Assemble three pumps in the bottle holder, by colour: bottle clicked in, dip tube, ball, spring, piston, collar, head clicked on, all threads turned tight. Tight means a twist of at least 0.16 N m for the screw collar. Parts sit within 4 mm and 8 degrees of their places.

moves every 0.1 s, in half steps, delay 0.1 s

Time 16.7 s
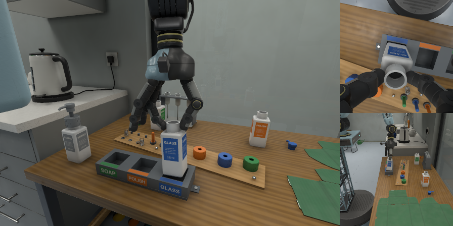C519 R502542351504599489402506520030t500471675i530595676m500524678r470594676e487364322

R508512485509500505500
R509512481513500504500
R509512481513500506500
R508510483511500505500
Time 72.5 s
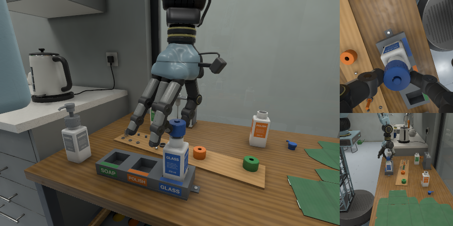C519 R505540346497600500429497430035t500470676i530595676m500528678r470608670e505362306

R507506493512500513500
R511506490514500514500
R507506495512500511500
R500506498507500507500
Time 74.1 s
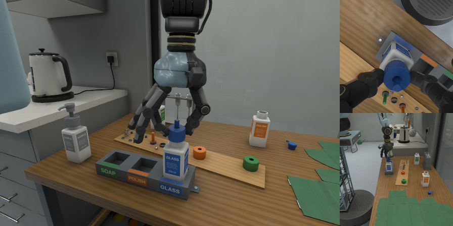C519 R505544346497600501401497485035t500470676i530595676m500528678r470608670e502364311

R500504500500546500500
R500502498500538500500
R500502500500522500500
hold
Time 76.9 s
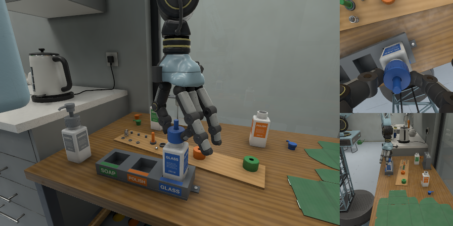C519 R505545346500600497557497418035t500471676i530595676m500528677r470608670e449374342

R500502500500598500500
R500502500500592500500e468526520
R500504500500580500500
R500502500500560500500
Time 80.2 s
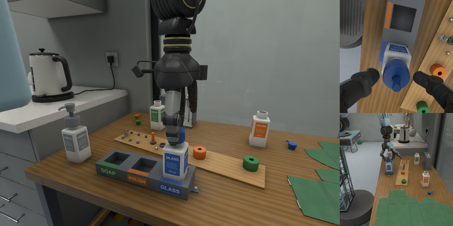C519 R505544346501600501502499600054t500460676i530624657m500538678r470625657e483363323

R500498500498390500500
R502498500498390500500
R500498500500392500500
R498498500500406500500
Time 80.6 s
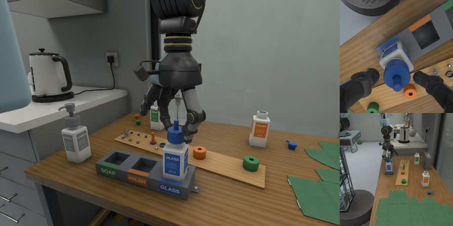C519 R505544346500600500436500577054t500460676i530624657m500538678r470625657e487363321

R500498500500424500500
R500500500500454500500
R500500500500482500500
hold
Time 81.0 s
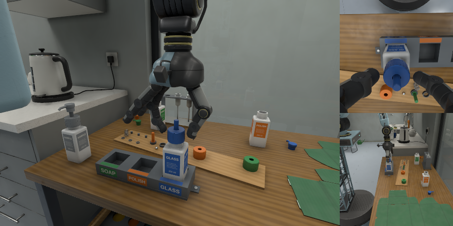C519 R505544346500600500408500540054t500460676i530624657m500538678r470625657e492363317

hold
R500502500t500503500m500498500
R500504500t500505500m500496500
Rt500505500
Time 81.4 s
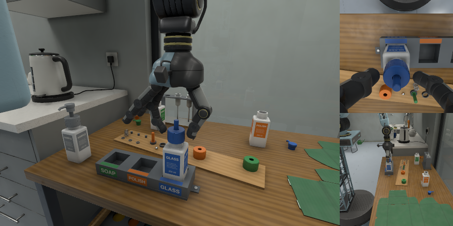C519 R505544346500600500408500540052t500461676i530624657m500537678r470625657e492363318

R500502500t500505500m500496500
R500502500t500505500m500496500
Rt500505500m500496500
R500502500t500505500m500496500
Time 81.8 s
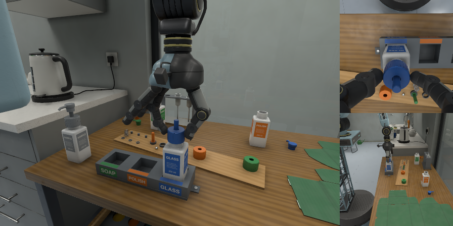C519 R505545346500600500408500540041t500467676i530624657m500532678r470625657e492363318

Rt500501500m500496500
R500502500m500501500
R500502500500504500500t500505499i500498501m500494499r500498502
R500502500500526500500t500509498i500493506m500488497r500493506
R500502500500554500500t500512496i500492506m500483495r500493506
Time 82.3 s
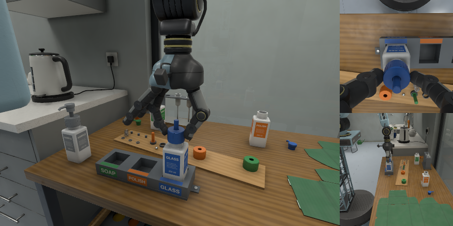C519 R505545346500600500410500543037t500469676i530623658m500530678r470624658e492364319

R498502500500582500500i500492506r500492506
R500502500500600500500t500512496i500492506m500483495r500492506
R500502500500610500500t500512497i500492505r500492506e466502521
R500502500500612500500i500492505r500492505
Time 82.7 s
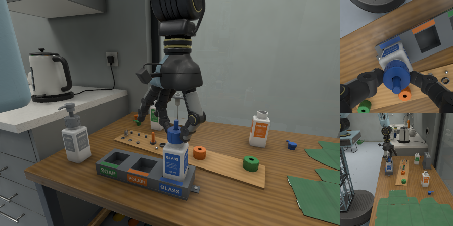C519 R505545346500600500442500582035t500470675i530614665m500528677r470615665e488364321

R500502500500610500500i500492505r500492505
R500502500500610502500i500492504r500492505
R500502500500610502500i500492504r500492505
R500502500500610500500i500493504r500493504e459506526
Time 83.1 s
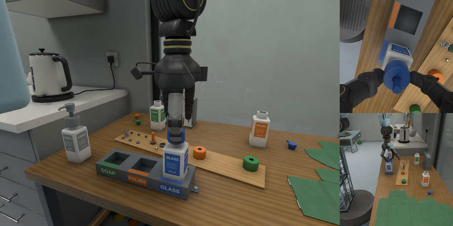C519 R505545346500600500519500598035t500470676i530604671m500528677r470605671e482364325

R500502502500610500500
R500502502500610500500i500495503
R502502500500610500500
R500502500500610500500
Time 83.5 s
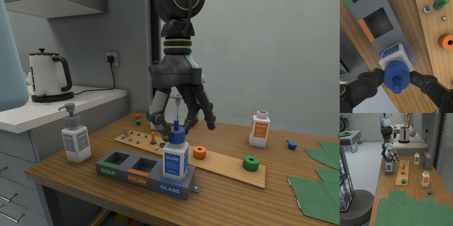C519 R505545346500600500584500555035t500470676i530597675m500528677r470599675e474366329

R500504500500608500500
R500504500500606500500e446518532
R500502498500604500500
R500504500500602500500
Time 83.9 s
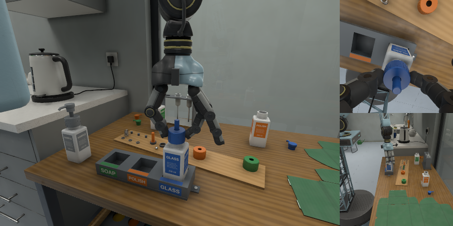C519 R505545346500600500598500479035t500470676i530595676m500528677r470599675e464368335

R500504498500598502500
R500502498500596502500e455522526
R500504500498596500500
R498504500498594500500
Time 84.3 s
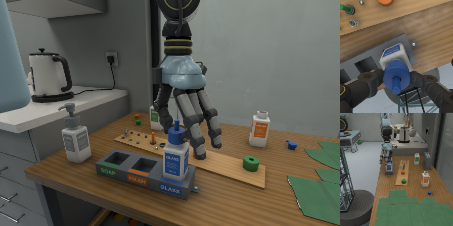C519 R505545346500600501560501420035t500470676i530595676m500528677r470599675e455372340

R498504498500590500500
R500504498500580500500
R500504498500568500500
R500504500500540500500
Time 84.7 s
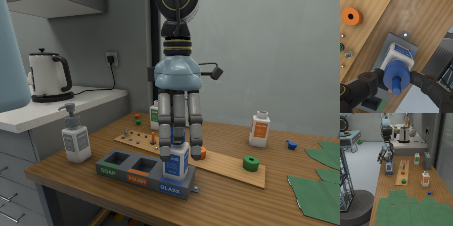C519 R505546346500600500499500400035t500471676i530595676m500528677r470599675e447376344

hold
hold
hold
R500504498t500506498m500491498
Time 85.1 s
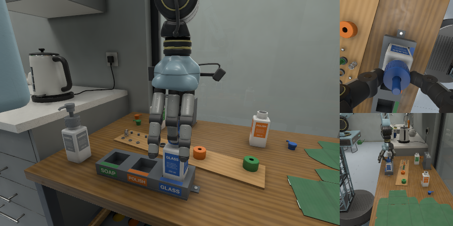C519 R505546346500600500481500402035t500471676i530595676m500529677r470599675e445377345

Rt500499500m500499500
Rm500501500
hold
R500504498t500499500m500501500
R500504498500494500500
R500502498500472500500t500495500i500502499m500504500r500502499e506500499
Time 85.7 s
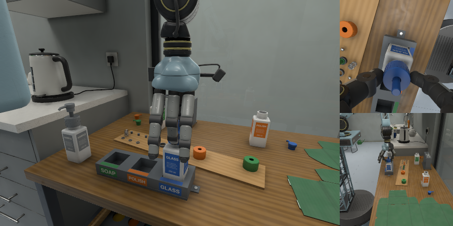C519 R505546346500600500481500402039t500468676i530595676m500531677r470599675e445377345

R500500498500448500500t500491500i500515492m500508500r500513492
R500500500498426500500t500491500i500520489r500519488
R500498500500414500500t500496500i500519488m500503500r500519487
R502498502500406500500i500515489r500513490
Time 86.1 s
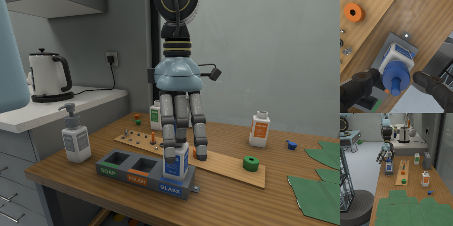C519 R505546346500600500522500402054t500461676i530611668m500538678r470613666e448376344

R500498500500404500500i500510492r500508493
R500498500500404500500i500507494e536484481
R500498502500402500500
R500498500500400500500
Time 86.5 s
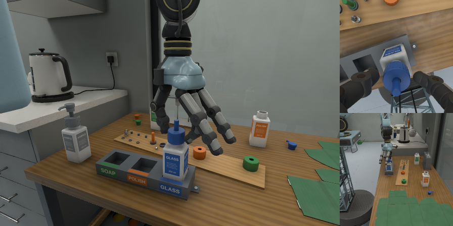C519 R505546346500600500579500439054t500460676i530623658m500538678r470623658e456372340

R500498500500398500500r500501499
R500498500500396500500
R500498500500394500500
R500498502500392500500
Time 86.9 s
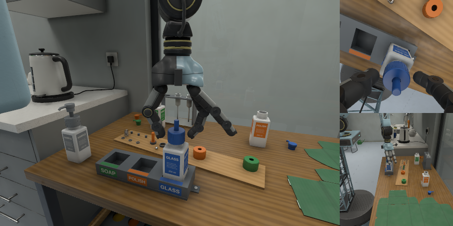C519 R505546346500600500600500509054t500460676i530624657m500538678r470624657e465368334

R500498500500390500500
R500498500500390500500
R500498500500392500500
R500498500500392500500
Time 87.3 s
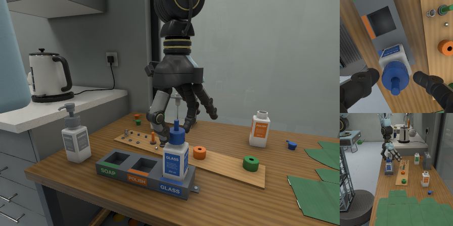C519 R505545347500600500563500578054t500460676i530624657m500538678r470625657e475365329

R498500500500390500500
R500500498500390500500e528496484
R500498498500392500500
R500498498500392500500
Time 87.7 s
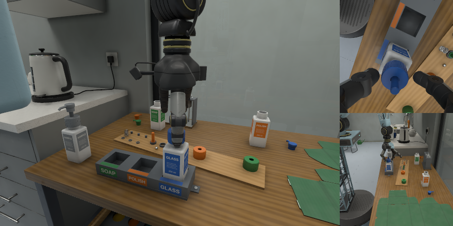C519 R505545347500600500488500599054t500460676i530624657m500538678r470625657e482364325

R500498500500390500500
R500498500500390500500
R500498500500392500500
R500498498500392500500
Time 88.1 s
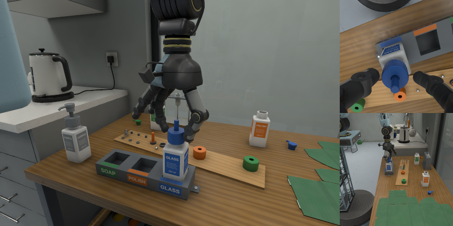C519 R504545347500600500421500561054t500460676i530624657m500538678r470625657e488364321

R502498498500390500500
R502498498500390500500
R500500500500392498500
R500500500500394498500
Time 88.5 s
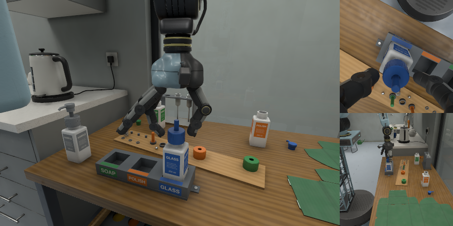C519 R504544346500600500401500486054t500460676i530624657m500538678r470625657e495363316

R500500500500408500500e524502485
R502498500500430500500
R502498500500462500500
R500500500500486500500
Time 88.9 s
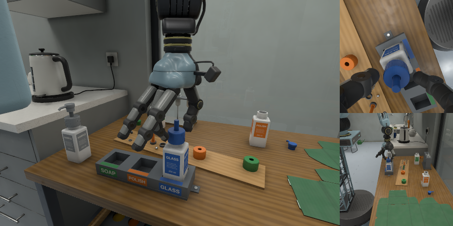C519 R505544346500600500427500432054t500460676i530624657m500538678r470625657e499364314

hold
hold
hold
hold
R500502500t500503500m500497500
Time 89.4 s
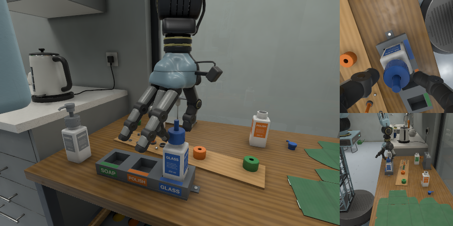C519 R505544346500600500428500430054t500460676i530624657m500538678r470625657e500364313

R498504500t500505500m500496500
R498504500t500505500m500496500
R500504500t500505500m500496500
Rt500505500m500496500
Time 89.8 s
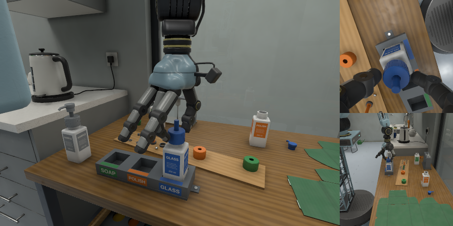C519 R504545346500600500428500430046t500464676i530624657m500534678r470625657e500364314

R500502500t500505500m500496500
Rt500505500m500496500
R498502500t500505500m500496500
Rt500502499
R500504500500504500500t500509497i500495504m500487496r500495505
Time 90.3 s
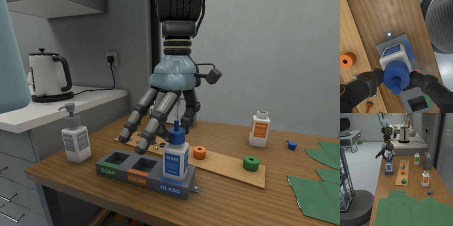C519 R505545346500600500428500430037t500469676i530624657m500530678r470625657e500365314

R500504500500526500500t500515495i500493506m500478493r500493506
R500502500500554500500t500517494i500492506m500475491r500493506
R500502500500584500500t500517495i500492506r500492506
R500502500500602500500i500492506r500492506
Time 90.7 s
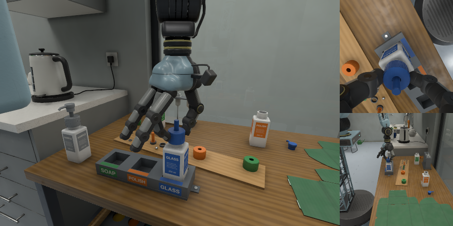C519 R505546346500600500413500451034t500471675i530617663m500528677r470618663e498365315

R500502500500610500500i500492505r500492506
R500502500500612500500i500492505r500492505
R500502500500612500500i500492505r500492505
R500502500500612500500i500492505r500493504
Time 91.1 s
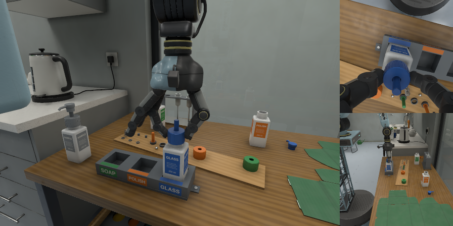C519 R505546346500600500404500527034t500471675i530607670m500528677r470608670e493364319

R500502500502614500500i500492505r500493504
R500502500500614500500i500492504r500494503
R500502500500612500500e467504523
R500504500500612500500m500475492r500496502
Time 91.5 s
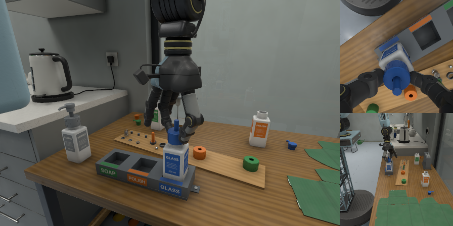C519 R505546346500600500453500588034t500471675i530597675m500528677r470600674e488364322

R500504500500612500500
R500504500500612500500i500498501r500497501
R500504500500612500500
R500504500500612500500r500498501
